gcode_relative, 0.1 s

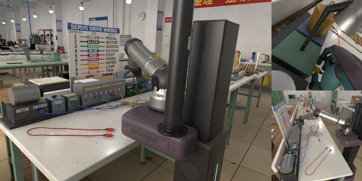R 610 -503 41, 10 0 -99, 3 -100 0, 13, tips 18 27 106, 18 66 108, 7 44 71, -10 41 62, -21 40 57. Base. Camera -305 611 403, 63 -74 -25, -75 -66 4

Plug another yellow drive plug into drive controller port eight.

G91 G1 X-6.4 Y0.0 Z8.6 A0.1 B-2.0 C-0.3 S10.5
M100 (little) -0.4 0.1 1.3
